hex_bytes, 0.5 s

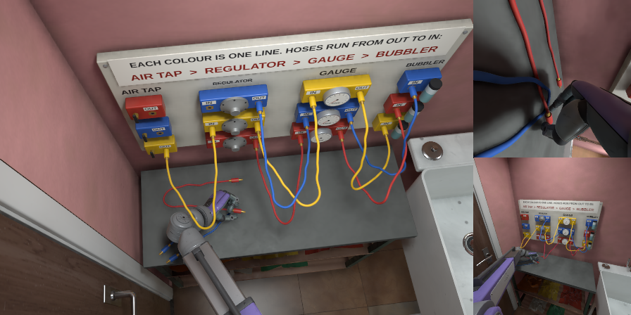R -7 1263 365, 71 70 -9, 13 0 99, 9, tips 15 28 122, 15 67 123, 6 36 87, -8 31 78, -18 32 71. Base. Camera 1277, 0 92 40, 100 0 0

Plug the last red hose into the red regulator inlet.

800800800800800800FBD8038648038017F47FE800800800800800800800800800800800800
